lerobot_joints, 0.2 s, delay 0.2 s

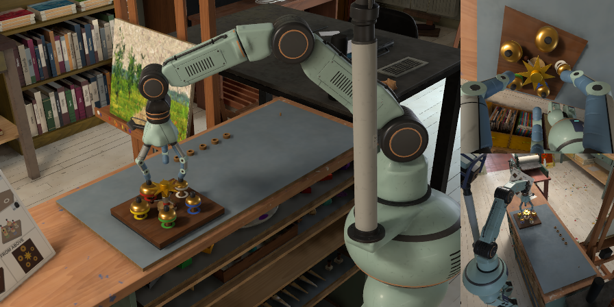R joints -48 38 70 -5 69 150, 403 444 1059, 0 -2 -100, -18 -98 2, 85, tips 0 -50 147, 44 26 147, -44 25 147. Torso joints 302. Base. Camera -750 1224 1877, 65 -58 -49, -67 -74 -3
{"j1.pos": -48.3, "j2.pos": 37.8, "j3.pos": 70.1, "j4.pos": -5.4, "j5.pos": 68.9, "j6.pos": 150.3, "grip.pos": 60, "thumb_x.pos": 0.0, "thumb_y.pos": -49.6, "thumb_z.pos": 146.5, "index_x.pos": 44.1, "index_y.pos": 25.5, "index_z.pos": 146.7, "middle_x.pos": -44.2, "middle_y.pos": 25.3, "middle_z.pos": 146.5, "t1.pos": 302.2, "forward.pos": 0.0, "left.pos": 0.0, "turn_left.pos": 0.0}

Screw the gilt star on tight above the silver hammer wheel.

{"j1.pos": -49.0, "j2.pos": 25.0, "j3.pos": 80.8, "j4.pos": -5.4, "j5.pos": 71.2, "j6.pos": 150.8, "grip.pos": 59, "thumb_x.pos": 0.0, "thumb_y.pos": -49.2, "thumb_z.pos": 146.7, "index_x.pos": 43.9, "index_y.pos": 25.5, "index_z.pos": 146.9, "middle_x.pos": -43.1, "middle_y.pos": 24.6, "middle_z.pos": 146.6, "t1.pos": 302.3, "forward.pos": 0.0, "left.pos": 0.1, "turn_left.pos": 0.0}
